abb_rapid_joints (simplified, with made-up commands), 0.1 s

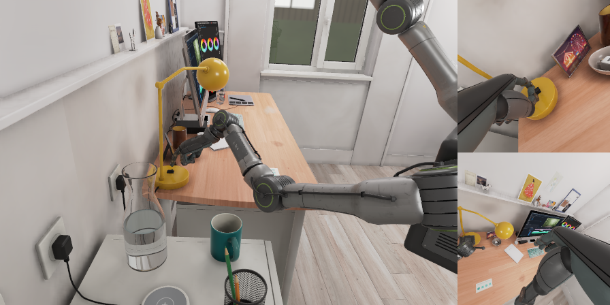R joints 130 20 24 15 -116 14, 688 -107 698, 0 0 -100, 100 0 0, 114, tips 18 -13 147, 25 124 148, 5 125 149, -15 125 145, -33 123 122. L joints 61 7 60 -21 -92 48, 881 243 60, 6 7 -100, -74 -67 -9, 0, tips 39 -93 113, 34 -130 145, 7 -48 76, -12 -45 70, -26 -45 65. Torso joints 543. Camera 64 897 629, 62 -66 -43, -71 -70 5
T_ROB_R: MoveAbsJ [129.8,20.4,24.2,15.0,-115.5,13.8], v10, fine, tool0;
T_ROB_R: g_MoveTo 114.2;
T_ROB_R: Set_thumb [17.7,-12.7,147.0];
T_ROB_R: Set_index [25.1,124.1,148.4];
T_ROB_R: Set_middle [4.7,124.7,149.1];
T_ROB_R: Set_ring [-14.9,125.1,144.7];
T_ROB_R: Set_little [-33.4,123.0,122.4];
T_ROB_L: MoveAbsJ [61.4,6.8,59.7,-21.2,-92.2,48.1], v10, fine, tool0;
T_ROB_L: g_MoveTo 0.0;
T_ROB_L: Set_thumb [38.8,-92.7,112.9];
T_ROB_L: Set_index [34.0,-130.4,144.6];
T_ROB_L: Set_middle [6.7,-48.0,76.3];
T_ROB_L: Set_ring [-11.6,-44.5,70.1];
T_ROB_L: Set_little [-26.4,-44.6,65.1];
Set_torso [543.3];

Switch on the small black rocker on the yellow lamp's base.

T_ROB_R: MoveAbsJ [129.8,20.3,24.1,15.0,-115.5,13.8], v10, fine, tool0;
T_ROB_L: MoveAbsJ [61.1,6.6,59.1,-21.4,-91.4,48.4], v30, fine, tool0;
T_ROB_L: Set_thumb [39.1,-93.0,113.5];
T_ROB_L: Set_index [34.0,-130.5,144.5];
T_ROB_L: Set_middle [6.7,-47.6,76.5];
T_ROB_L: Set_ring [-11.6,-44.6,69.9];
T_ROB_L: Set_little [-26.1,-44.2,65.7];
